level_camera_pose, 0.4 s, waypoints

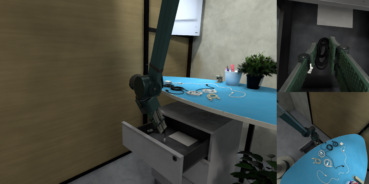R 119 439 873, 41 89 20, 65 -13 -75, 31. Camera 998, 0 26 97, 100 0 0
R530610468541589520565487425031

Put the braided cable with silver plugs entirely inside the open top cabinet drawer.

R531623469540590519565487425030
